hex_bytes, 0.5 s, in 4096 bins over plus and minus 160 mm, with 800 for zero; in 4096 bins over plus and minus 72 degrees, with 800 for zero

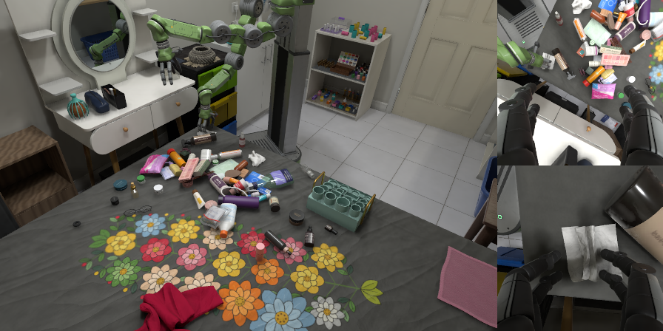R -239 1132 1823, 0 100 0, -47 0 -88, 58, tips 18 -36 147, 18 38 146, -18 38 146, -18 -36 146. L -368 682 1590, 18 98 -2, -14 0 -99, 126, tips 18 74 147, 18 -74 147, -18 -74 147, -18 74 147. Base. Camera 1163, 2 62 79, 100 -3 0

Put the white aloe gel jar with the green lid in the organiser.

8027FE4B18008008008FF8008008008007EC7FF800800800800800800800800800800800800000800800800800800800800800800800800800800800800
